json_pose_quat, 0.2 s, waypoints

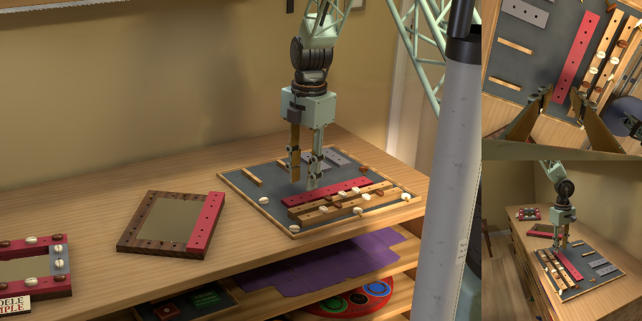R 838 -189 860, 0 1 -100, -97 -26 0, 49. Camera -496 745 1681, 79 -44 -43, -48 -88 1
{"arm": {"position": [0.838, -0.189, 0.860], "rotation": [0.004, -0.793, 0.610, 0.004], "gripper": 0.049}}

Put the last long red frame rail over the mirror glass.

{"arm": {"position": [0.837, -0.244, 0.859], "rotation": [0.001, -0.751, 0.660, 0.002]}}
